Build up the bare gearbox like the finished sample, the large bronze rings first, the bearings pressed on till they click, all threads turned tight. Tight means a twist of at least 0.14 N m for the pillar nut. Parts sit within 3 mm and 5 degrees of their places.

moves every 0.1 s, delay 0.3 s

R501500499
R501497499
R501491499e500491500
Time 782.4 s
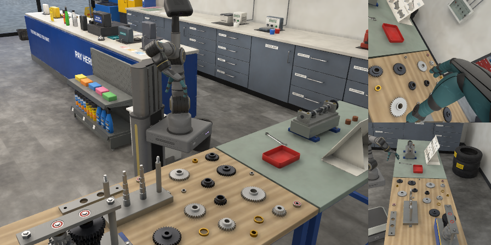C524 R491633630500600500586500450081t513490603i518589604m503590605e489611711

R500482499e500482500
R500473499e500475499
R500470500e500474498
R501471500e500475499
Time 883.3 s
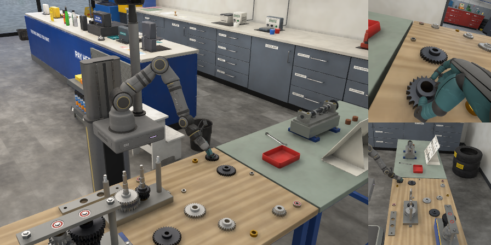C524 R536723645551585513523501403026t513512591i513566591m505536563e469619690

Rt500505500i500495501
hold
Ri500495500
Rt501500500i501495500
Rt500499499i500498499
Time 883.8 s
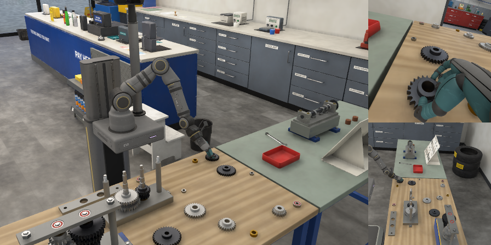C524 R536724644552585512523500403025t513513591i513566591m506536561e470620690

Rt500504499i501494498m500501500
Rt501510498i502490496m500500498
Rt501511497i502488495m500500498
R501502501t501512497i502487495m500500498
R501499501t501513496m500500498
R501495500m500500498
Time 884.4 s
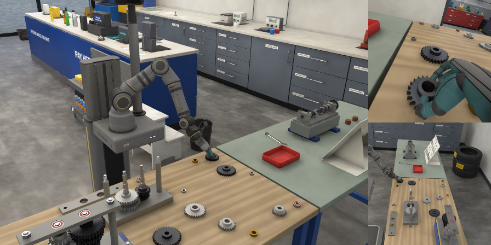C524 R536724644552585513523500403020t513516591i514560591m506537559e470620690

R500491500m500500497
R499488499
R499488499
R499490499m500501498
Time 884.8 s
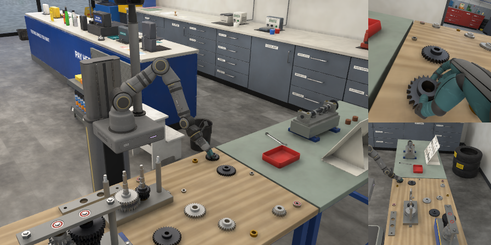C524 R537724645551585513524501403019t514516591i514560591m506537557e470620690

hold
R499497499
hold
hold
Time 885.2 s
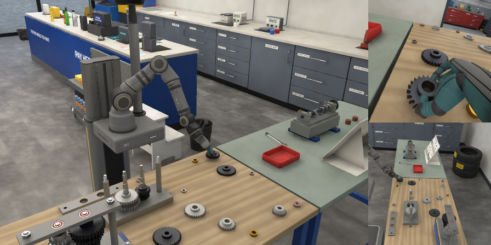C524 R537720645552585513523501403019t514517591i514560592m506537554e468618690

R496497494500501500500
R493494486500503500500
R487488474500505500500
R482483464500507500500
R476479454500509500500
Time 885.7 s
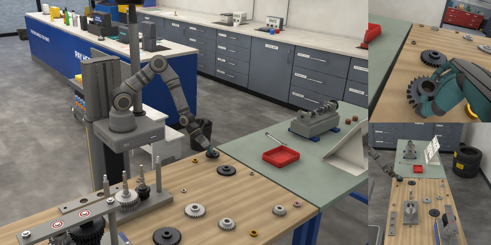C524 R536719644552585513523501403020t514517591i514560592m506538553e468617690

R473477449500510500500
R472476446500511500500
R472475445500511500500
R472475445500511500500
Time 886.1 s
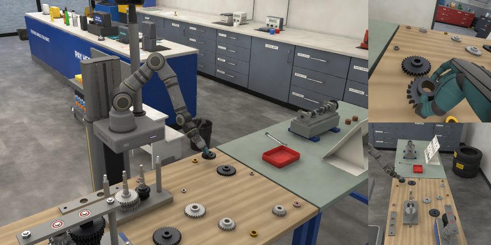C524 R530714630553585508514500401020t514517591i514560592m506538553e466613685

R472475445500511500500
R472476446500511500500
R472476445500511500500
R472476446500511500500
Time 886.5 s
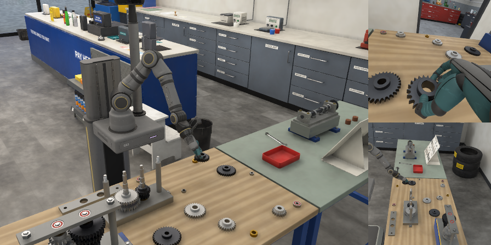C524 R520705611553585501500501400020t514517591i514560592m506538553e461607676

R472475445500511500500
R472475446500511500500
R472475446499511500500
R473475446499511500500
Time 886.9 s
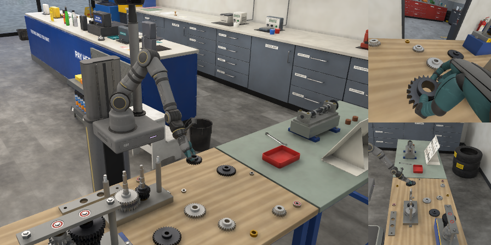C524 R510697591553585494487501401020t514517591i514560592m506538553e457604669

R472476446500511500500
R472476446500511500500
R472475445500511500500
R473475446500511500500
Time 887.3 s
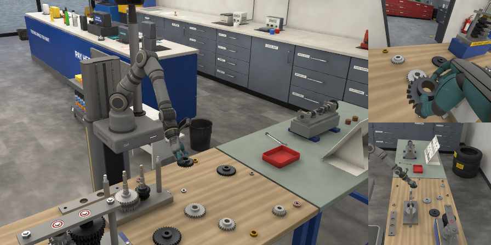C524 R501688571551585486473500404020t514517591i514560592m506538553e456604663

R472475446500511500500
R472476448499510500500
R471477452499510500500
R469481466499509500500
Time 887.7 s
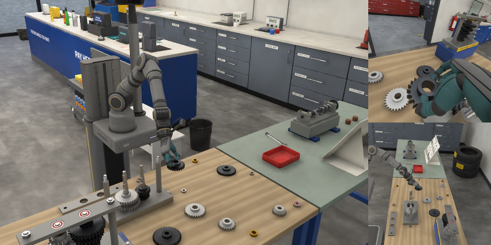C524 R491680551549585480460501408019t514517591i514560592m506538553e456607655

R465485483500507500500
R460490506499504500500
R457495524
R458500535500501500500
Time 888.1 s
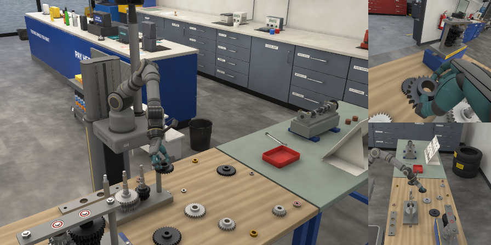C524 R480673535546585474450501414019t514517591i514560592m506538553e457611646

R461502536
R470502529
R480501520
R490501511
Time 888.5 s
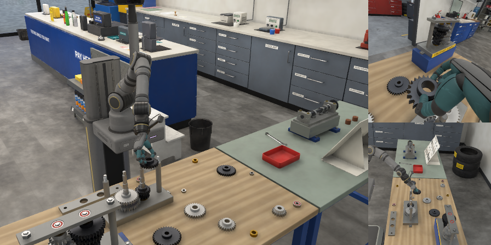C524 R465671543545585472447500415019t514517591i514560592m506538553e450604651

R496500505
hold
R499499500
hold
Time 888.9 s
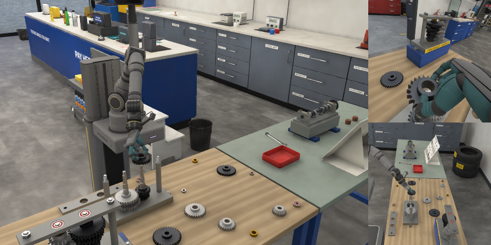C524 R459672550545585472447500415019t514517591i514560592m506538553e443599656

hold
R500501500
R500504500
R499510500
R499515500
R499521501
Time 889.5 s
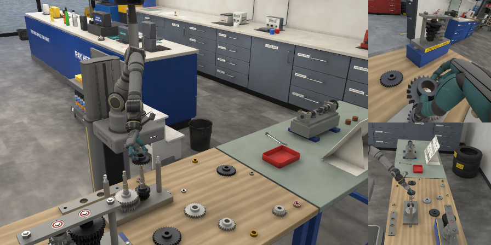C524 R458672550545585472447500415019t514517591i514560592m506538553e443599656

R500527501
R499532501
R499534500
R499532500
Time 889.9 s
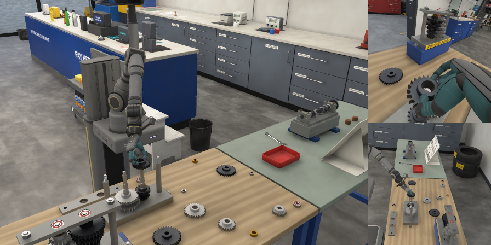C524 R458679550545585472447500415019t514517591i514560592m506538553e443599654

R500529500
R500523500
R500519501
R499515501
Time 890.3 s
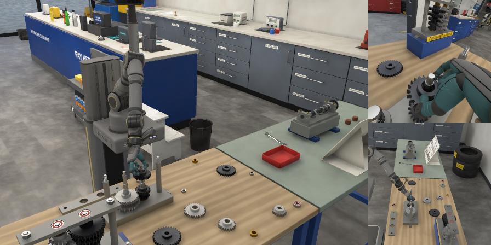C524 R458691550545585472447500415019t514517591i514560592m506538553e442602647

R499513501
R500513501
R500511500
R500508501
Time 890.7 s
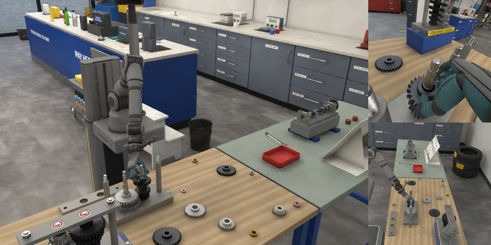C524 R458698550545585472447500415019t514517591i514560592m506538553e442604642

R500505501
R500502501
hold
hold
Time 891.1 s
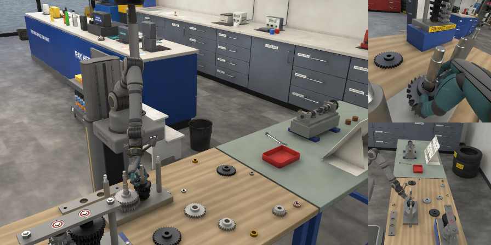C524 R458702550545585472447500415019t514517591i514560592m506538553e442606640

R500502501t500506498i501493498
Rt499500500i500499500
Rt500499500i500501500
Rt500498500i500502500
Rt500497500i500502500
Rt500496500i500502500
Rt498494500i499508500m500499503
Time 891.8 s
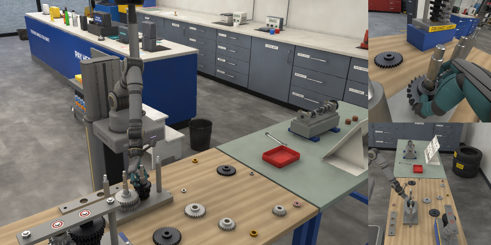C524 R458702550545585472447500415021t514516591i514562592m506538553e442606639

Ri499508500m500500505
Ri498508499m500500505
R500501499t500498500i499505499m500500505
R499499500t500498500m500501504
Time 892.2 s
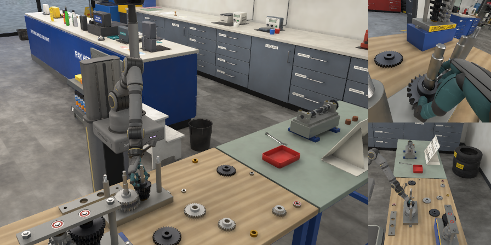C524 R458702551545585472447500415027t513512591i514566591m506537554e442606639

R498496501i499500500m500500503
R494489503i500497501m499500504
R488478506t500501500m499499503
R486467508t500502500m500499502
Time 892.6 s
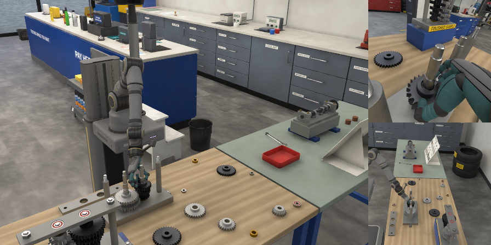C524 R458702551545585472447501415033t513509591i512573591m506538560e442606639

R488460507t500504499i500495499m500500499
R498459501t500502500i500498500m500500499
R513461491t500503499i500496499
R528465482t501508499i501492499m500500498
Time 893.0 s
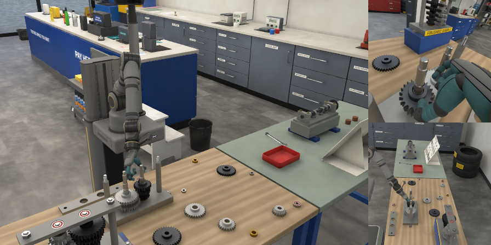C524 R454694553545585472447500415031t513510591i513570592m505537563e439602644

R540468475t500502500i500498500m500500501
R547470471t500499501i500501501m500500501e535519497
R549472470t500496501e532522492
R547479472e528524488
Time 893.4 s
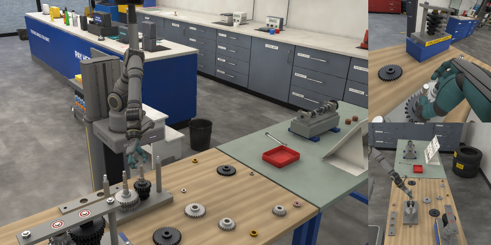C524 R459680550545585473447501415022t513515590i514563591m505537561e442600652

R545489477i500501500e526525487
R541506484e524525488
R535524493e522525491
R530540500499499499500e522525494
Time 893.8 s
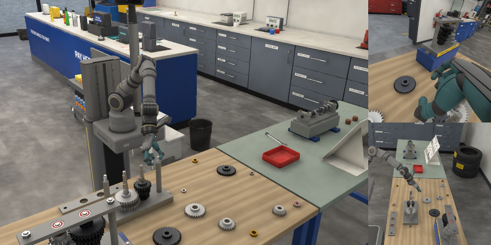C524 R477671540545585473447501415026t513513591i513566592m505537562e454607650

R528550505e522527496
R527555507
R526557508500500500500
R525555507
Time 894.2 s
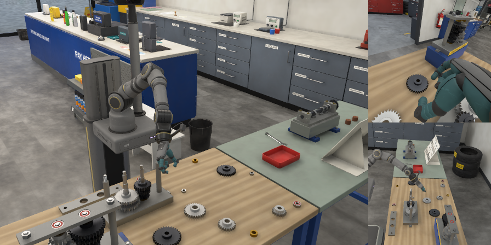C524 R490680537545585473447501415026t513512591i513566592m505537563e463617647

R523551507
R519542506
R513530504
R508518502
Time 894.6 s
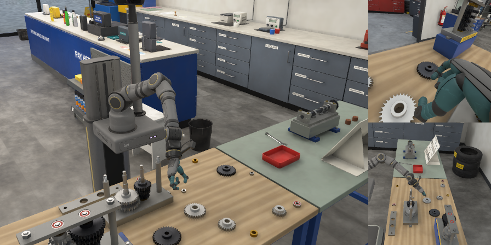C524 R499700540545585473448501415027t513512591i513566592m505537563e471628646

hold
hold
hold
hold
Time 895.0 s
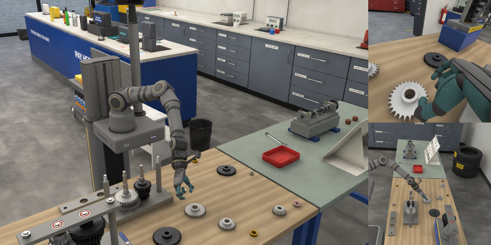C524 R504711541545585473448501415027t513512591i513566592m505537563e475638645

hold
R501503499500499500500
R504508498
R508514495500499500500
R511519493500498500500
R511521492
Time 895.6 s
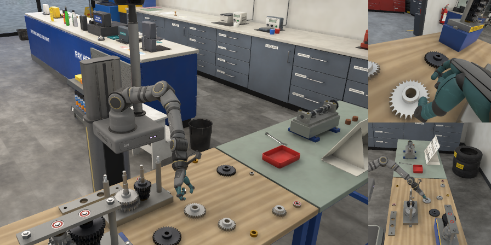C524 R505712541546585473448501415027t513512591i513566592m505537563e475638645

R511521493
R510518494
R508516495
R506512496
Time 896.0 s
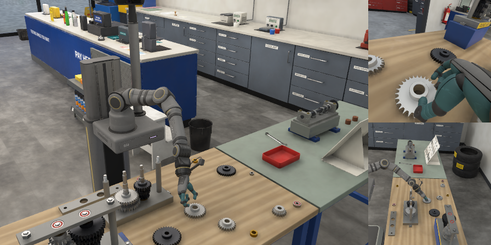C524 R509719539546585474450501414027t513512591i513566592m505537563e476645643

R504508497
R503507498
R503506499t501505500i501495500
hold
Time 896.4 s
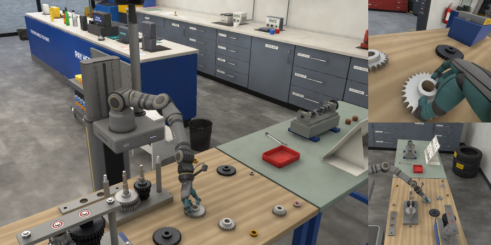C524 R511723537546585474450500414026t513512591i513566592m505537561e476652640

Ri500495500
Rt499499500i500495500
Rt499497500i500495500
Rt500501499i501497499m500500503
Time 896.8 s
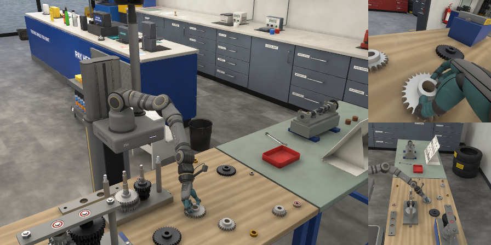C524 R511724537546585473450500414021t514515591i514562592m505537559e476654640

Rt501509498i502491496m500500501
Rt502516495i503485492m500500498
Rt501517495i503484492
R501504501t502518494i503482492m500500498
R501502501m500500498
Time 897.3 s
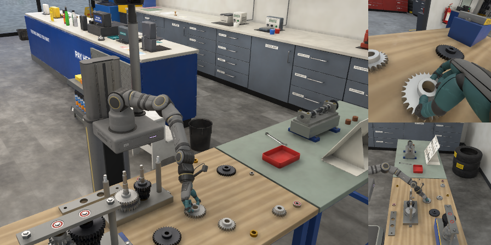C524 R512724537546585473450500414019t513516591i514559591m505537559e476654640

R501499501500500500500t501518494m500500498
R501496501i503482492m500500498
R501491500
R500488500m500500498
R499487500
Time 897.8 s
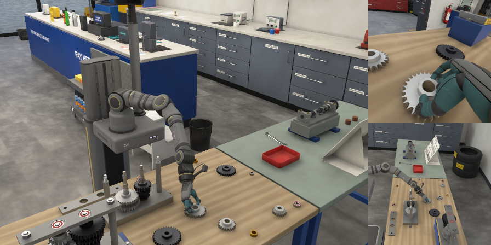C524 R512724537546585474450500414019t514517591i514559591m505537556e476653640

R499491500
R499493500
hold
hold
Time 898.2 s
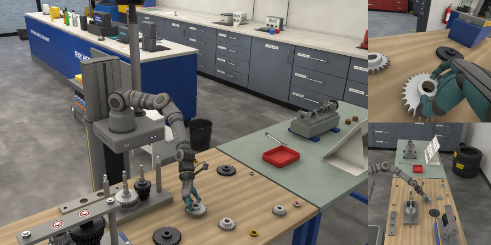C524 R512721537546585474450500414019t512517591i515559592m505537554e476651641

hold
hold
hold
hold
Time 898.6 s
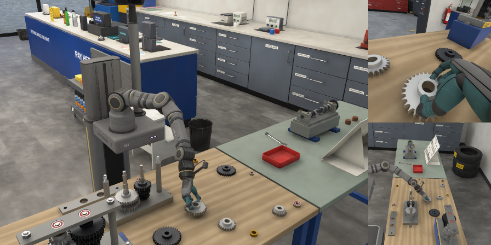C524 R512720537546585474450500414019t512517591i515559592m505537553e476650641

R499497501
Rt504518493m500501499
hold
R499498501
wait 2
R496492500
R492484500
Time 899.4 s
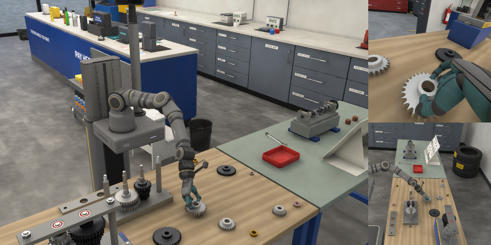C524 R512720537546585474450500414019t514517591i515559592m505538552e476650641

R486470501
R481458501
R476447501
R473442501
